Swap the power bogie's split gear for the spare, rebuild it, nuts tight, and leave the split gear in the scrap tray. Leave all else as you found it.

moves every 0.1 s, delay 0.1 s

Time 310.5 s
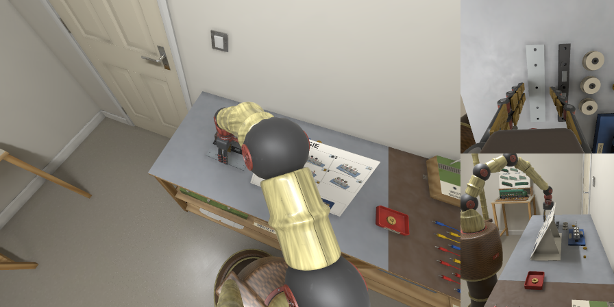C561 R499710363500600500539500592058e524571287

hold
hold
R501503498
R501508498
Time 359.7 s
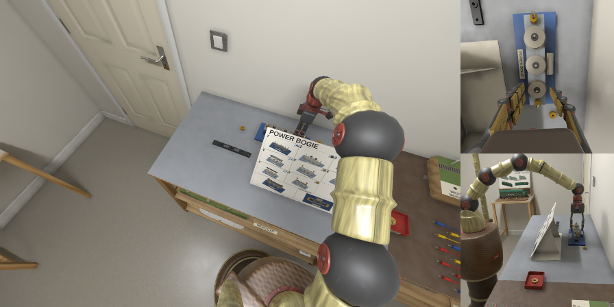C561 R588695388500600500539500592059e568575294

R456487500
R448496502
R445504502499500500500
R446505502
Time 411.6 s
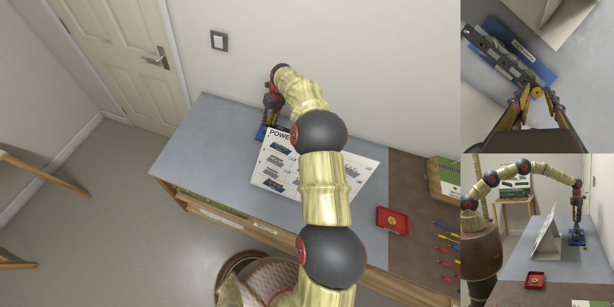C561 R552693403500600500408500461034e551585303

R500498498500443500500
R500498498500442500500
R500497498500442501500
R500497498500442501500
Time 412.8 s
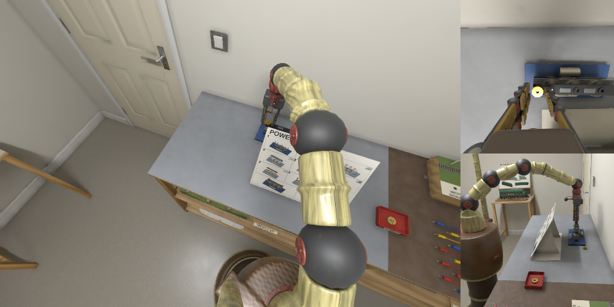C561 R552693403501600500597499476034e551585303

R500497498500442500500
R500498498500442501500
R500498498500442501500
R501498499501442500500
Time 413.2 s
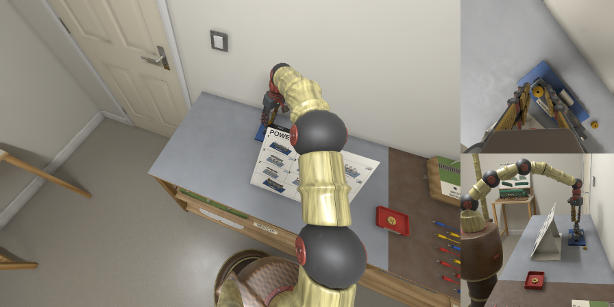C561 R552692403500600500582500557034e551585303

R500497499501442500500
R500497498501443500500
R500498498500443500500
R500498498500442500500
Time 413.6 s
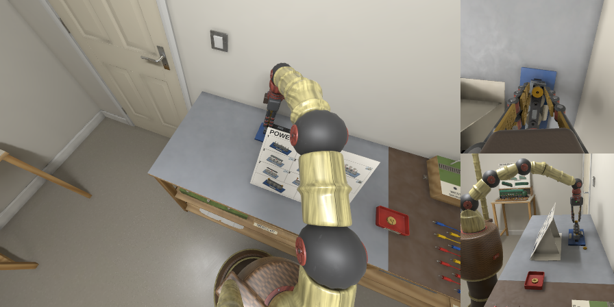C561 R552692403500600500513500599034e551585303

R500498498500442500500
R500497498501442500500
R500498498501442501500
R500498498500446501482
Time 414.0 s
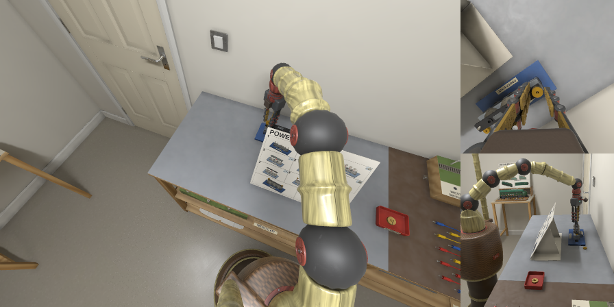C561 R552692403501600500434500576034e551585303

R500498498500464500500
R500498499500488500500
R500498498500520500500
R500498498500546500500
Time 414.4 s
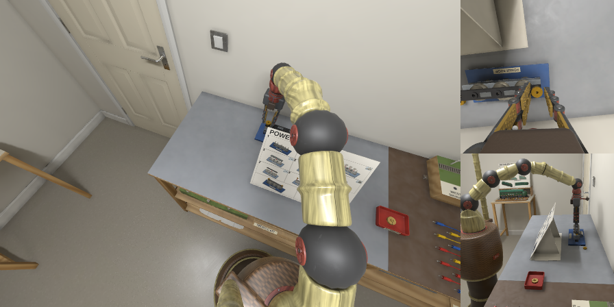C561 R552692403500600500411500546029e551585303

R500497498500558499500
R499498497500561500500
R500498497500561500500
R500498497500561500500
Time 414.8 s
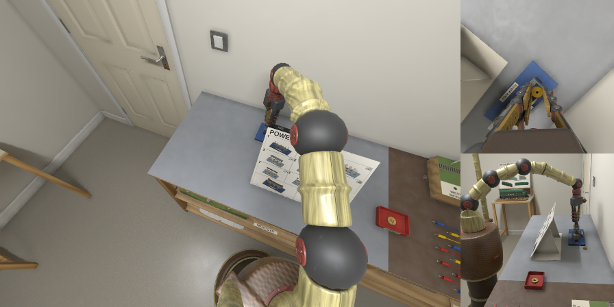C561 R552692403500600500462500593025e551585303

R499498497499561500500
R500498497499561500500
R499498497499562500500
R499498497500562500500
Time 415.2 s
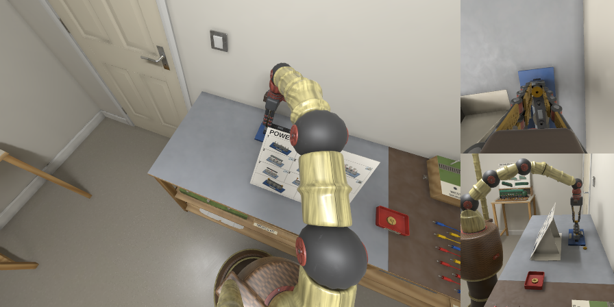C561 R552692403500600500546499589024e551585303

R499498497500561500500
R498498498500562501500
R499499498499562501500
R499499498500562500500
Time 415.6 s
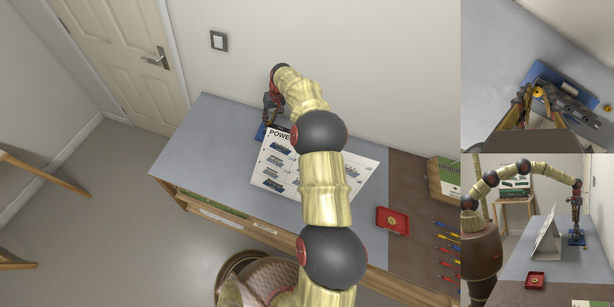C561 R552692402501600500599499510025e551585303

R499499498500562500500
R499498498500561500500
R500498499500562500500
R499498498500561500500
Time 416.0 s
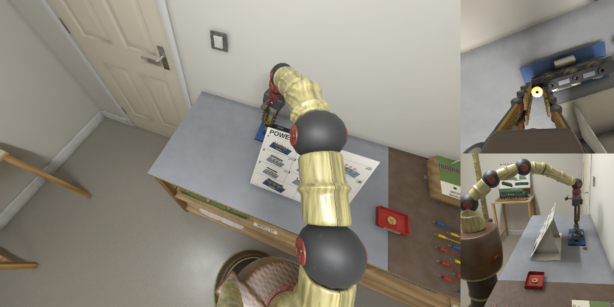C561 R552692403501600500571499430024e551585303

R500498498501561500500
R499498498500562500500
R500498498500562500500
R500498498500562500500
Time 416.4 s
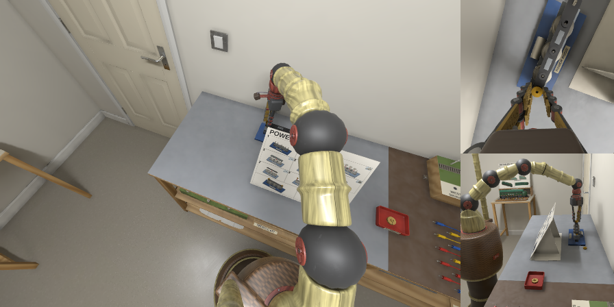C561 R552692403501600500491500400025e551585303

R500498498500561500500
R501498497500559500500
R500498498500543500500
R500498498500526500500
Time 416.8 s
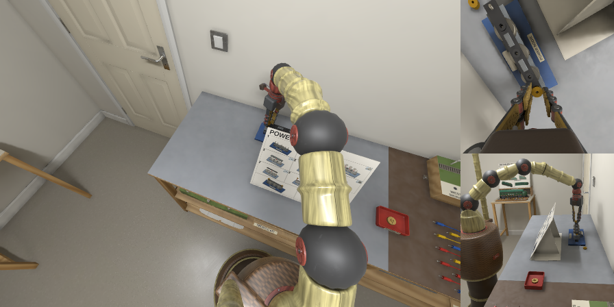C561 R552693403500600501420501440024e551585303

R500498497500514500500
R500498497500508500500
R500498498500507500500
R500498498500507500500
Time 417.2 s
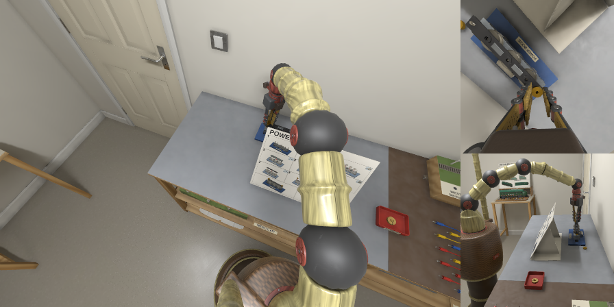C561 R552693403500600500411500455024e551585303

R500498498500507500500
R500498498500506500500
R500498498500504500500
hold
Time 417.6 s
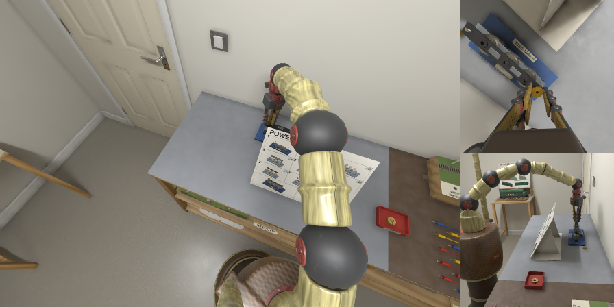C561 R552693403500600500407500462024e551585303

hold
R500498498500501500510
R500498498500501500509
hold
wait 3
